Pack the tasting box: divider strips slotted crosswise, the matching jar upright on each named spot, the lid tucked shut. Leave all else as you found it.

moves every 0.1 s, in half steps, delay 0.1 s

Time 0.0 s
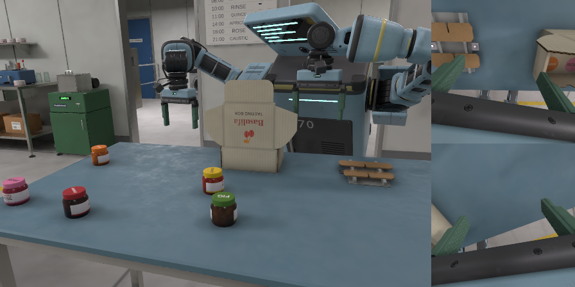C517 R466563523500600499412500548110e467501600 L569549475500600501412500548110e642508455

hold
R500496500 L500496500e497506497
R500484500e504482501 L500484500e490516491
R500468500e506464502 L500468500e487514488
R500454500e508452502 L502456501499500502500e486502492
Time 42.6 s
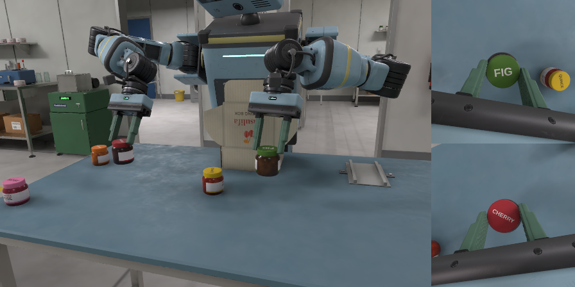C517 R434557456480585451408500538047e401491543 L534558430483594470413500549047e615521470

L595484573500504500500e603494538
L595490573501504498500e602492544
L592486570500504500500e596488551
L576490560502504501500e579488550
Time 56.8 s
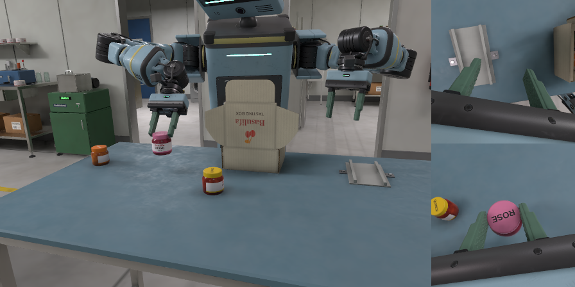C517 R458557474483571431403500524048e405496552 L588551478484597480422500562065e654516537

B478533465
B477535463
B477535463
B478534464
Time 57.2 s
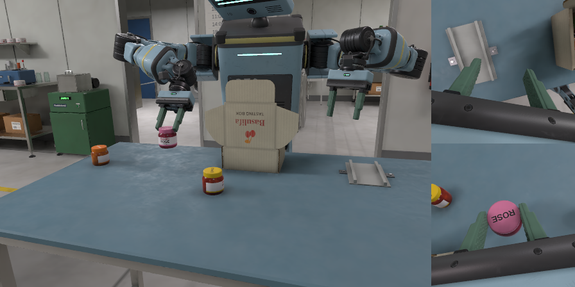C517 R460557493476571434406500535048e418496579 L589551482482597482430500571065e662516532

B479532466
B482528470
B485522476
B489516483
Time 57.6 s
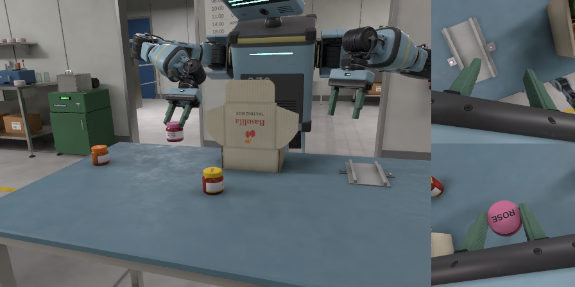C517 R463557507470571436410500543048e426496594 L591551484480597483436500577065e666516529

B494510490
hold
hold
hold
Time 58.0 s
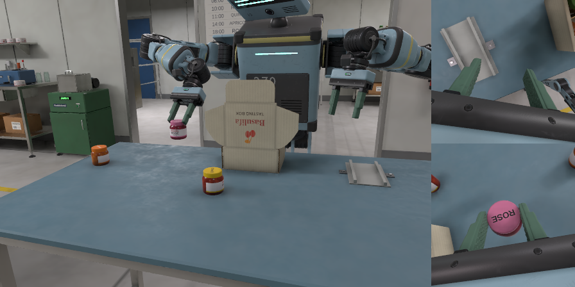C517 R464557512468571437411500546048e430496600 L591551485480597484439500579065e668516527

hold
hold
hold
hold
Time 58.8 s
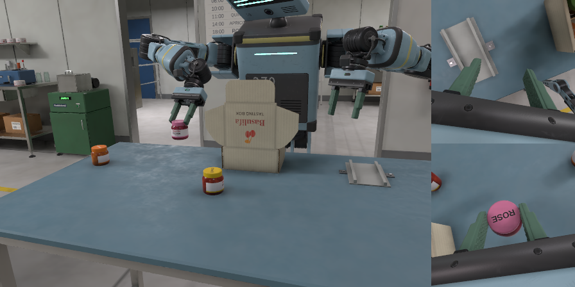C517 R469557513469571437411500545048e432495597 L591551485480597484439500579065e668516527

R608492508500492500500e539486438
R618494509499490502500e550488427
R620496510500490500500e559490425
R621496512500490500500e565496425
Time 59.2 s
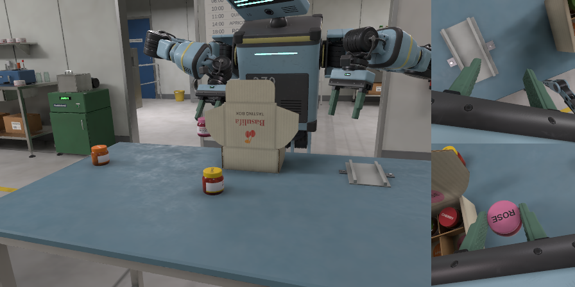C517 R494556515473571435408500539048e443493582 L591551485480597484439500579065e668517527

R620494510500490500500e573494427
R618500511500490500500e578496431
R610496509498492499500e580498440
R587498509500492500500e567502455
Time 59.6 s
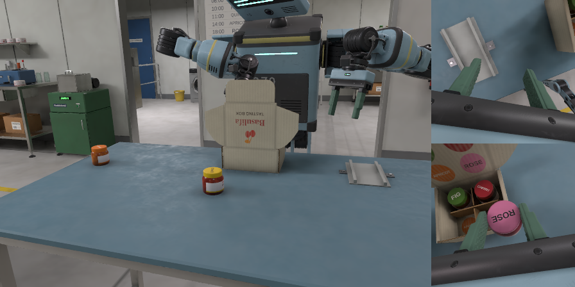C517 R519555517477571433405500533048e459492567 L591551485480597484439500579065e668516527

R561500505500494500500e548502470
R530500503
hold
hold
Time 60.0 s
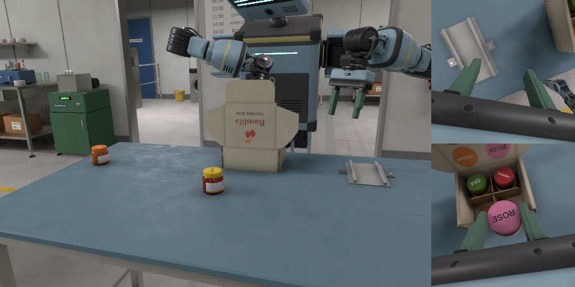C517 R527555518479571433405500530048e466493563 L591551485480597484439500579065e668516527

hold
R490500483
R483500466500498500500
R477502458
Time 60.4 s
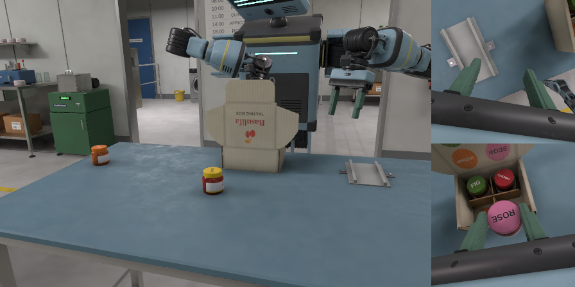C517 R525555514479571432404500530048e464493564 L591551485480597484439500579065e668516527

R477504458502498501500
R480512461502498501500
R484522468e496510501
R490546483e499522496
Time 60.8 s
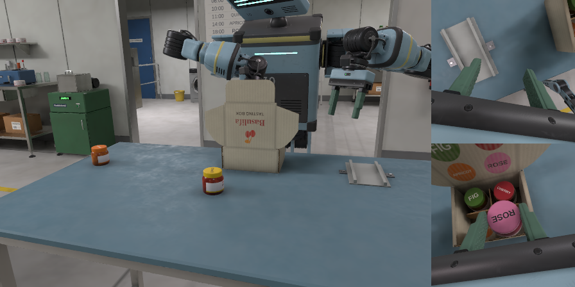C517 R521558506480571433404500529048e462495565 L591551485480597484439500579065e668516527

R497566495e505536491
R499568502e507540492
R502550501e506532493
R502536501e503524497
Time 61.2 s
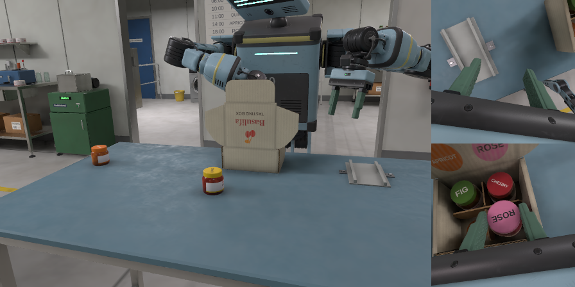C517 R521571505480571433404500528048e463503563 L591551485480597484439500579065e668516527

R499528502e503518497
R500512500
R499506502500500500510
R500500500500500500506
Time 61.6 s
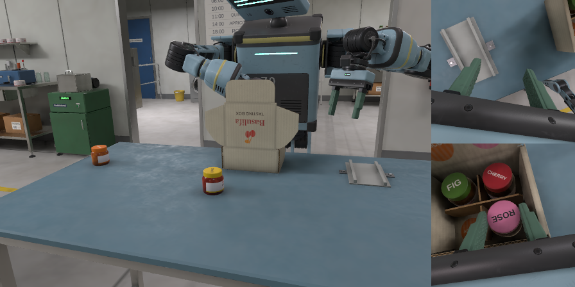C517 R521575505480571433404500528057e464505563 L591551485480597484439500579065e668516527

R500496500
R500472500
R494446500500500500512
R470438502504500499500e468454524
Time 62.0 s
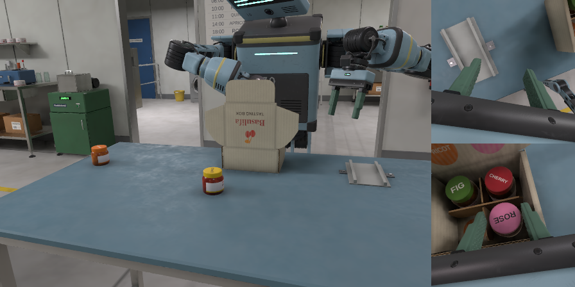C517 R520571505480571433404500528054e464504563 L591551485480597484439500579065e668516527

R441444502507502498500e449454539
R408466500509504496500e430472555
R387492501512506495500e423490565
R377502502512506495500e423494573
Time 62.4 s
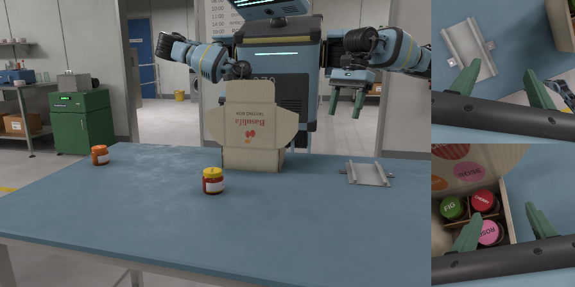C517 R506562505480575437405500530066e453496571 L591551485480597484439500579065e668516527

R374500503512504495500e432494576
R376504504512504495500e441498573
R377502502512506495500e451500567
R376504504512506495500e459504561
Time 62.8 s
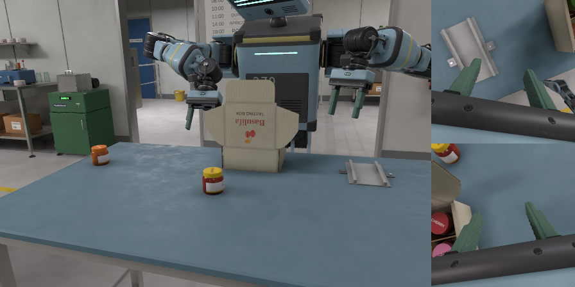C517 R479562506481581444406501533066e438495587 L591551485480597484439500579065e668516527

R377500502512506495500e467502555
R376502504512506495500e473504549
R376500504512506495500e480504540
R378504504512504495500e485508529
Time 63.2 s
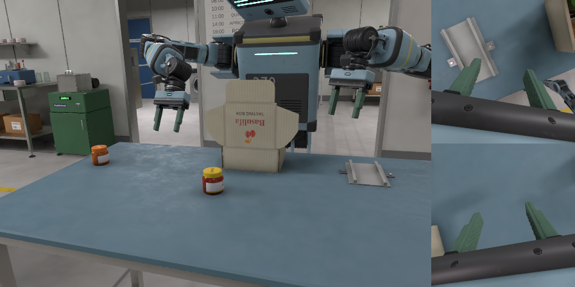C517 R452562506482586453407501538066e431496599 L591551485480597484439500579065e668516527

R379500502512504495500
R377504502514506496500
R377500502511506497500
R381500501511504497500
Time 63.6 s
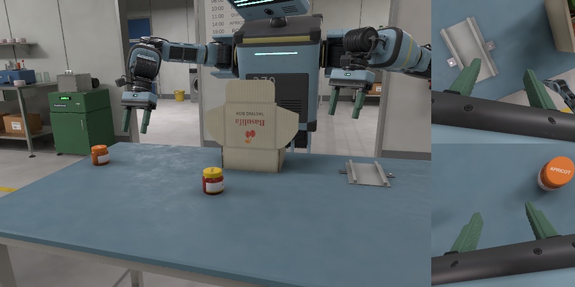C517 R425563507484591462409501541066e428498604 L591551485480597484439500579065e668516527

R387502503511504497500e510508474
R410500501509504498500
R435498502504504499500
R466498501502502499500
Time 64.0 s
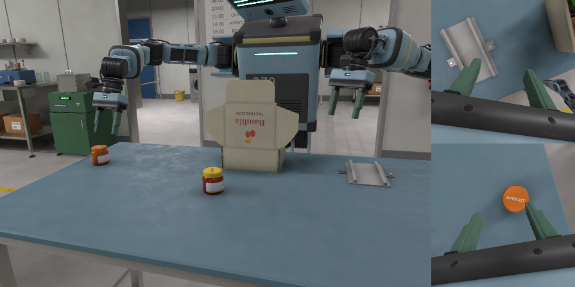C517 R404563507485594469410500544066e430500599 L591551485480597484439500579065e668516527

hold
hold
hold
R494518498
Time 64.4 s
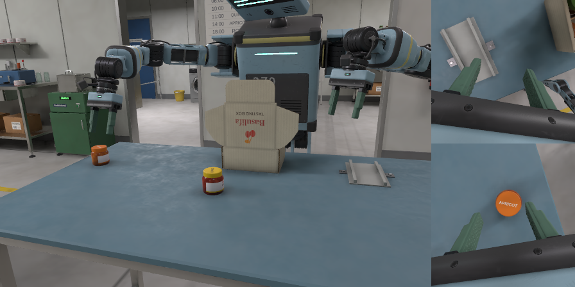C517 R401563508485594469410501545066e431501598 L591551485480597484439500579065e668516527

R488538497
R487550496
R489546495
R493542496
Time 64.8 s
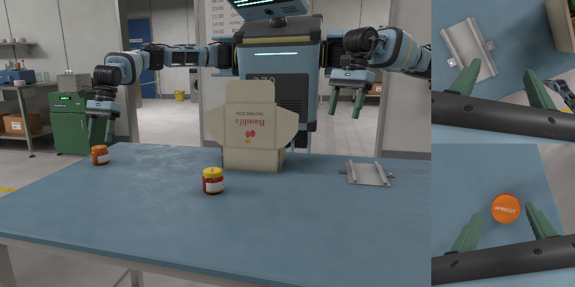C517 R399572507485594470411501545066e432506595 L591551485480597484439500579065e668516527

R497532495
R499518498
R499506498499500502472
hold
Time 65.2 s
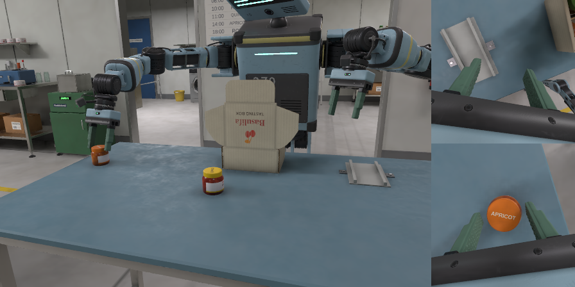C517 R398576506485594469411500545058e433509594 L591551485480597484439500579065e668516527

hold
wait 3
R500496500
R500472500
R504444501e496466507
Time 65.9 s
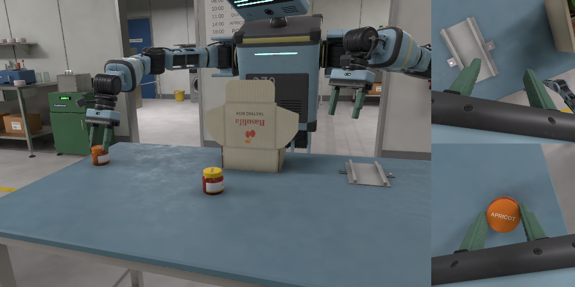C517 R398576506485594470411500545048e432508594 L591551485480597484439500579065e668517527

R523426500
R546426501500498500500
R580446498500496500500
R605470497500496500500
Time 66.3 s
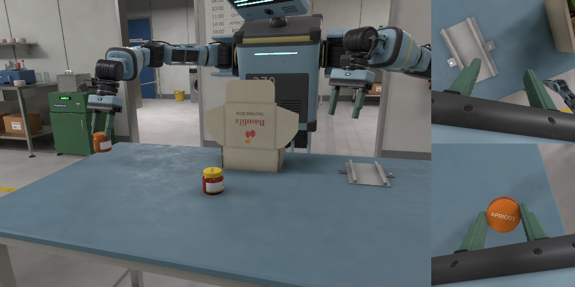C517 R405561506485594469410500544048e431499598 L591551485480597484439500579065e668516527

R620488497501496498500e500474506
R620490495501496498500
R620488495500494500500
R621488498
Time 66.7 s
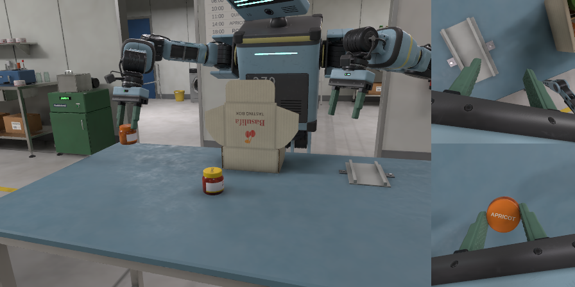C517 R430558505486594469409500541048e432495598 L591551485480597484439500579065e668516527

R621490498500496500500e518478474
R620490497500496500500e524474467
R620490497501494498500e528480462
R620486495e534482456
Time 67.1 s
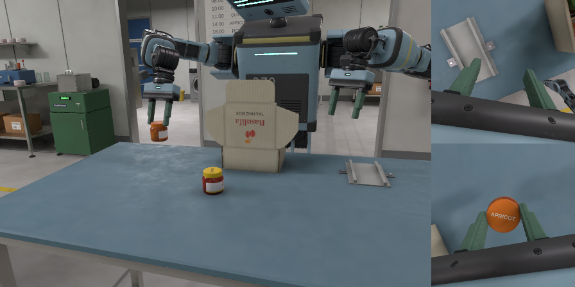C517 R456556505487594468408500538048e436490592 L591551485480597484439500579065e668516527

R620492497500496500500e539482451
R620492495500496500500
R620492495500494500500
R620494495500494500500e555488445
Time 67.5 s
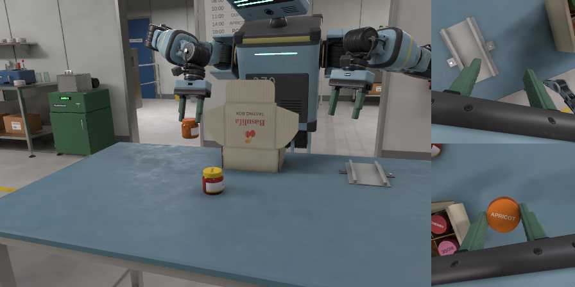C517 R482554504488594468406500535048e445487581 L591551485480597484439500579065e668516527

R620498497500496500500e562488445
R620498497500496500500e568488447
R620498495500496500500e574492446
R620498495500496500500e580496448
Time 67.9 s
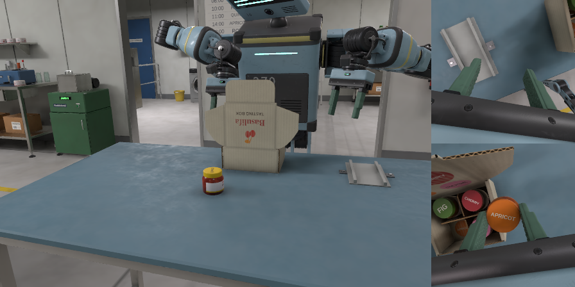C517 R508554503489594468405500532048e460485569 L591551485480597484439500579065e668516527

R618500497500494500500e582498453
R612496495e582494461
R588498496498496499500
R561498499
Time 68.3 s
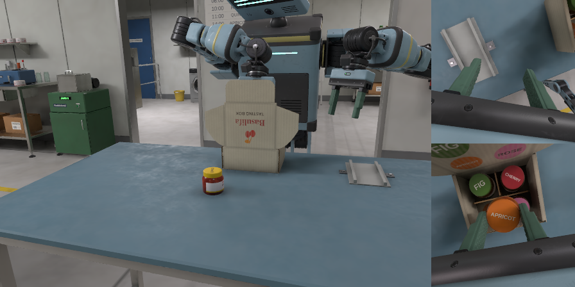C517 R530554502490594468404500529048e473484562 L591551485480597484439500579065e668516527

R530496498
hold
R500500500
hold
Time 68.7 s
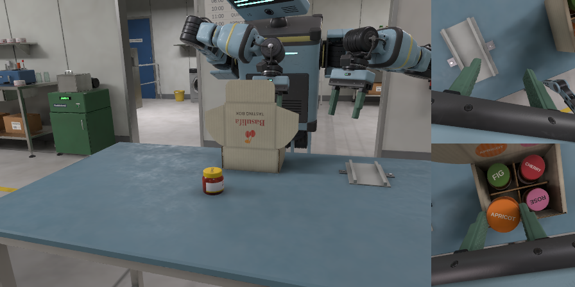C517 R538554502490594467404500528048e480484559 L591551485480597484439500579065e668516527

R500502500 L498500499500502500464
R499518496501500498500 L485492494499512502500
R498540491501502498500 L468484487499524504500
R498562493 L452476478499536504500
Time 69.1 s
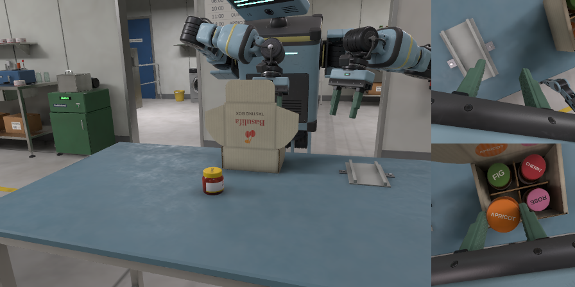C517 R538556501491594467404501528048e480487558 L589550484478596485444500583039e666516525

R499572498e507536490 L441472473498546506500
R500568500e507532492 L436468471498550506500
R500552500e506526493 L434466470498552506500
R499538502e504522495 L433468472498552506500
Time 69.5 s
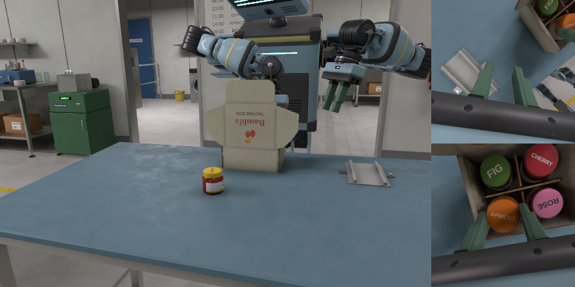C517 R538569501491594467404501529048e481493557 L578545479471595492470498595029e657515521

R499526502e503514497 L436464471496552507500
R502514501 L437468471498552508500
R502504501500500500510 L441470473498548508500
R500502500500500500506 L454478480496538505500
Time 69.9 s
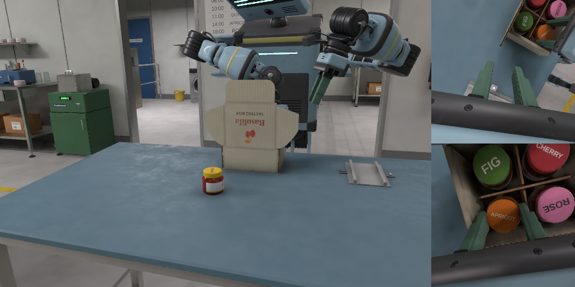C517 R538576501491594467404501529048e482497556 L564537472465594504508498600029e639511516

R499496502 L468486487497526503500
R500474500 L485492494
R501446498500498500476 L496496499500504500500
R497422497500490500500
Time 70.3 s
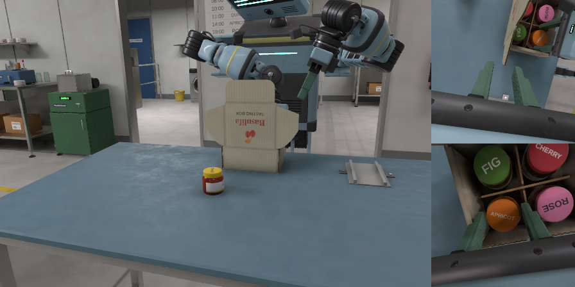C517 R538572501491594467404501529047e481494557 L557534469464593511529500596029e628507515

R489410495500480500500e474452519 L500500500
R482412489499464498500e464458523
R479420486499452498500e455470526
R478424483498446499500e455478526
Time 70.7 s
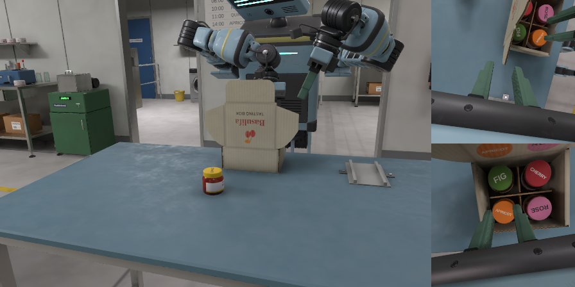C517 R536554499498594465400502509030e473486562 L557533469464593511529500596029e627507515

R478424483496446499500
R477424485497446497500
R477422485497446497500 L500498500
R477426485498446499500
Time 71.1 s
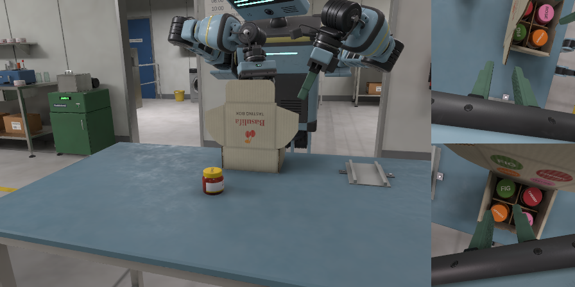C517 R531537496514593465405503470030e465484566 L557533469464593511529500596029e627507514

R475428485498446499500
R472434481496446499500e490498507
R466444480496446499500e494500505
R459456478496444499500
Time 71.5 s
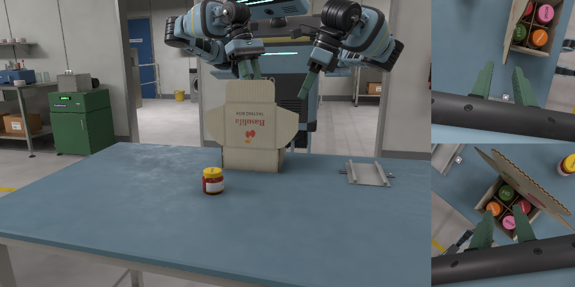C517 R525522492527592471424502435030e463483568 L557534469464593511529500596029e627507514

R453466476498444499500
R446480472498446499500
R444486469496450499500
R455494476496460499500
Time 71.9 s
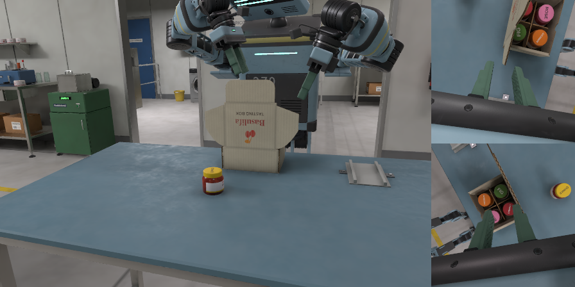C517 R514516487538591482455501411030e466487564 L557534469464593511529500596029e627507515

R467498484498472499500
R484500491498486499500
R495500496
hold
